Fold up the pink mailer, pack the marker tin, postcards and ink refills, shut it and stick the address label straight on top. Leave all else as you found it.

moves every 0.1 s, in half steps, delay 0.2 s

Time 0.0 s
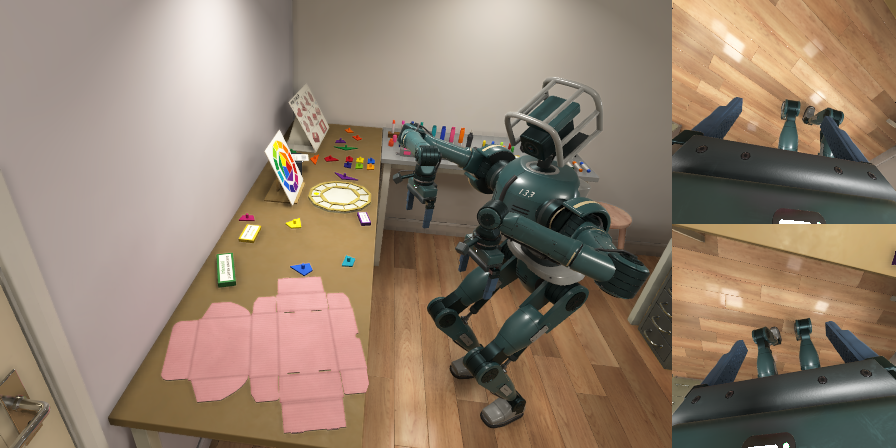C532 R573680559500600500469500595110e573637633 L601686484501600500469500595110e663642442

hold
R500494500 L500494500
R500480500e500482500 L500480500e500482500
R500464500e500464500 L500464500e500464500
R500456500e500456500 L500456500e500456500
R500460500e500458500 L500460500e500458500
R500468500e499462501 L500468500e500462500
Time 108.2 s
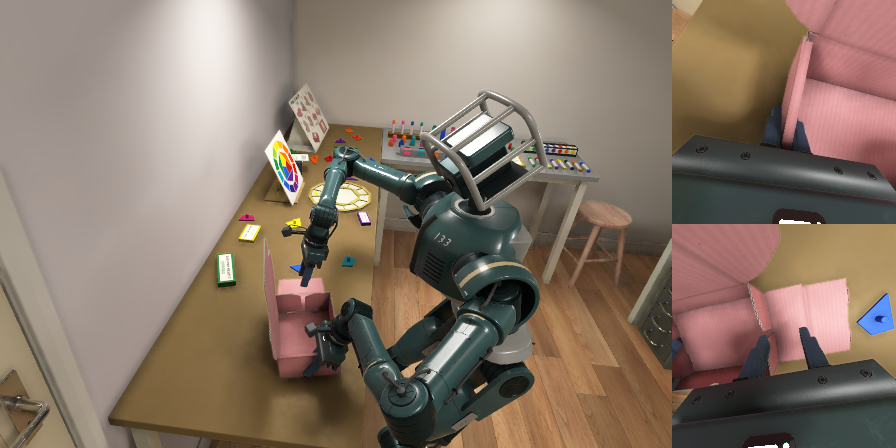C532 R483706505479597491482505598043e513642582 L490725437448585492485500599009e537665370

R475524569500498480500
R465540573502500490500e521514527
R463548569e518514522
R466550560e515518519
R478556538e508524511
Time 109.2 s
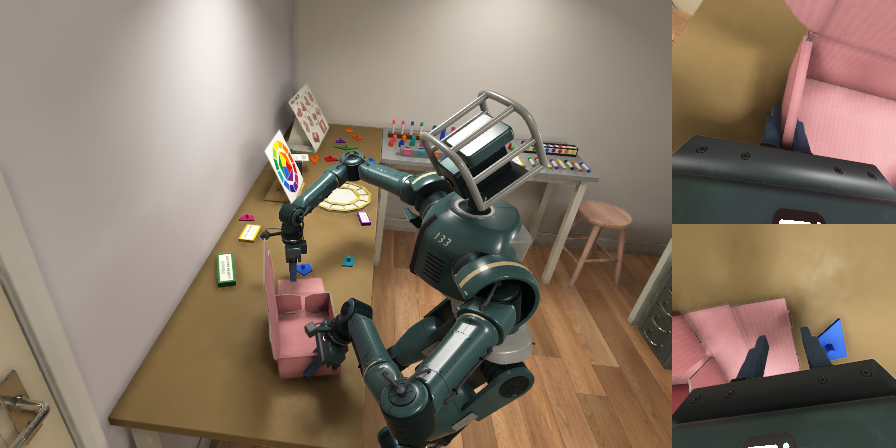C532 R473724530502600492483508598046e519650591 L490725437448585492485500599009e537665370

R511516497501502501500
R520530495500504503500
R514528495
R506518494
R502508493
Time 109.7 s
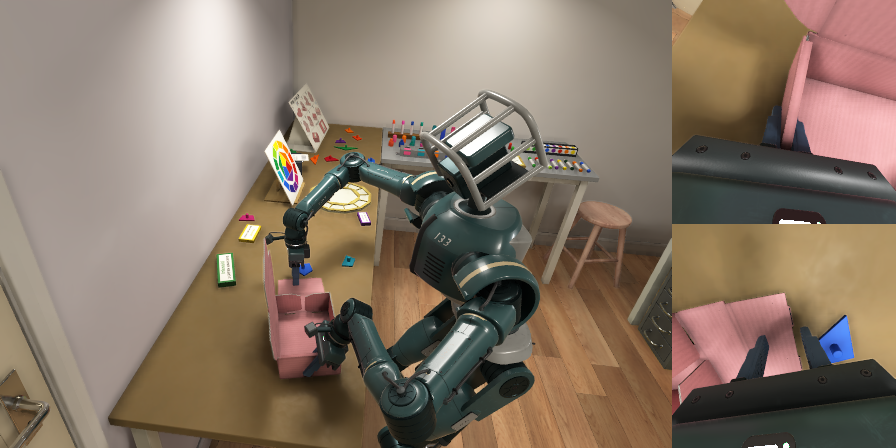C532 R476727530501600492485508598046e520651591 L490725437448585492485500599009e537665370

R500504492
R502504487
R502504487
R502504487499500499500
R503502486
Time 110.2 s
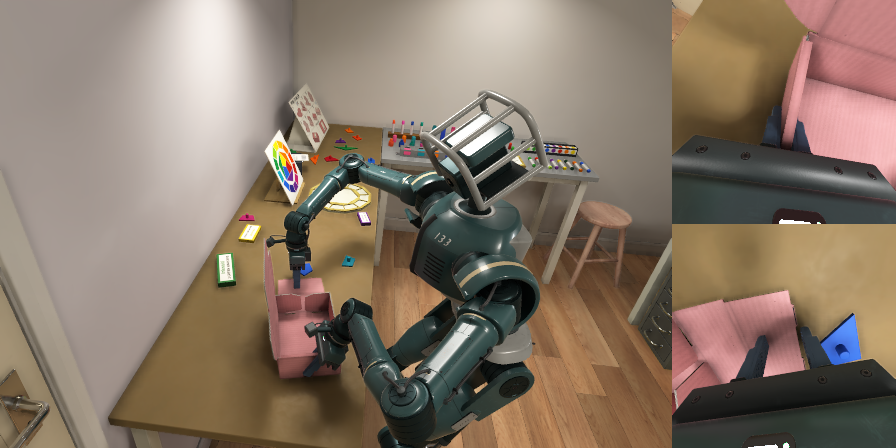C532 R477729528500600493485507599046e519652591 L490725437448585492485500599009e537665370

R502498487
R502490490
R502480490
R503476489
R503468483494500500500
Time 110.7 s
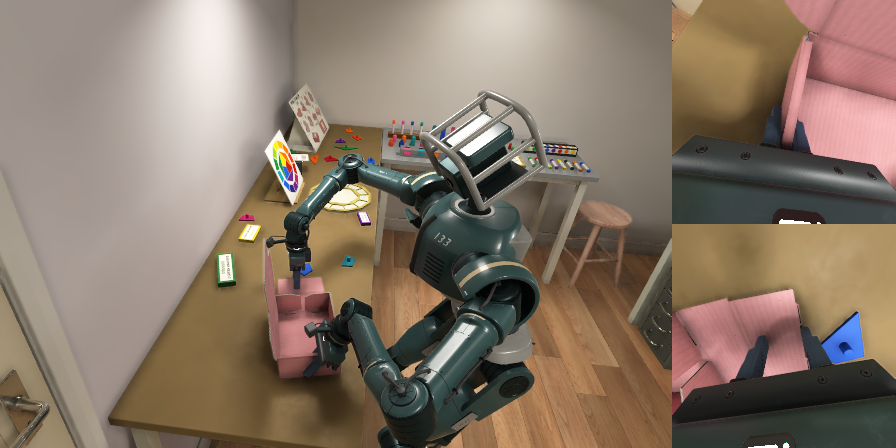C532 R477727527501600493485507599047e518651590 L490725437448585492485500599009e537665370

R505460476490500498500
R508454465489500497500
R509454452486498497500
R512462438483498497500
R514474434483498497500e486490483
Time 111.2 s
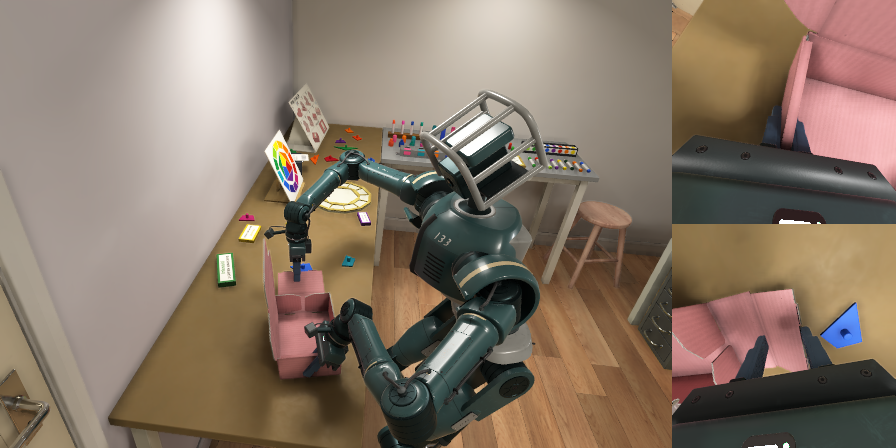C532 R477717523501599489486511598047e519648590 L490725437448585492485500599009e538665370

R512490446486500497500
R509500472490500496500
R503488506487500496500
R498472535485500495497
R490474562484500498500
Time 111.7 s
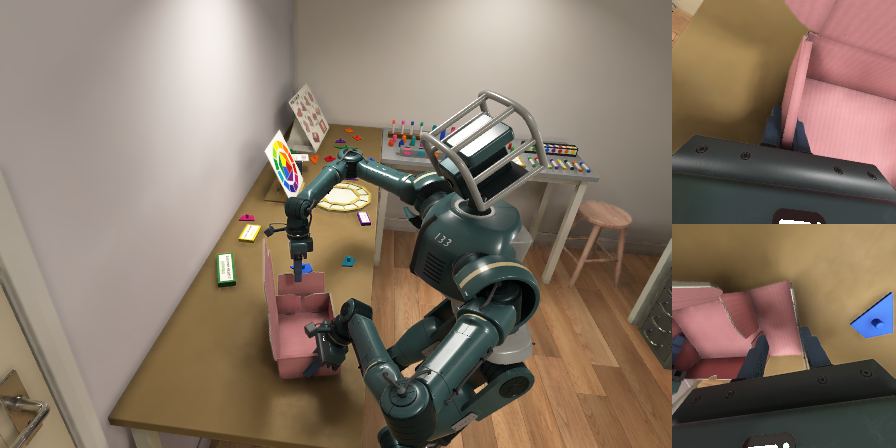C532 R479709512503598479485521597046e516646587 L490725437448585492485500599009e538665370

R487494573486502503477
R489520569477506511500
R492532561469510519466
R493538556466514525500
R493536551467514526500
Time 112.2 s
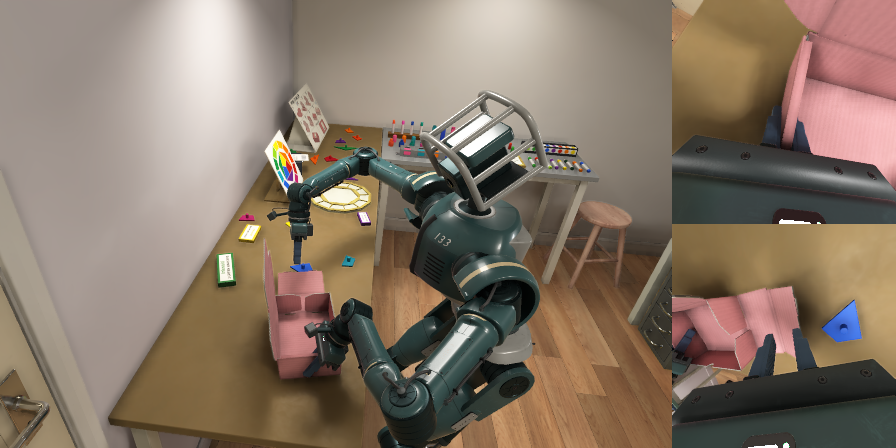C532 R477708529497592461487538591020e530649601 L490725437448585492485500599009e538665370

R497522531480510517500
hold
hold
hold
R503530494493504504500e500494500 Le500498506
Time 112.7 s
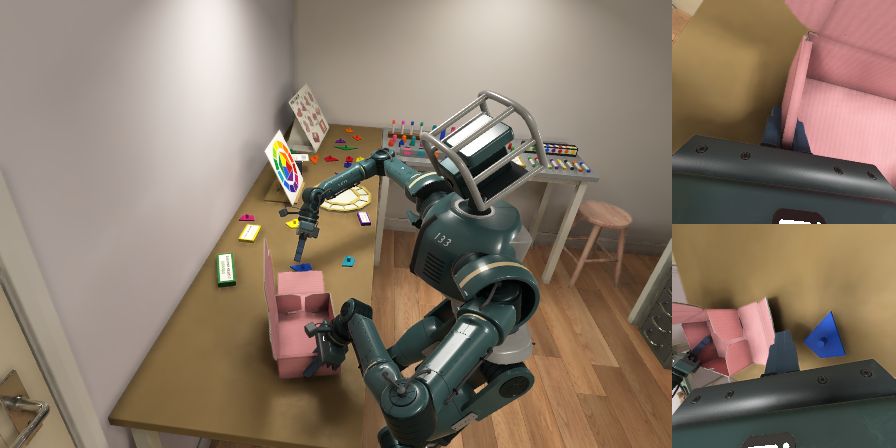C532 R476714538480581445487553584000e547653610 L490725437448585492485500599009e537665370

R504556487487506507500
R507552476490506507500
R506530463494504503510
R506510458496502501507
R505496459497500503517
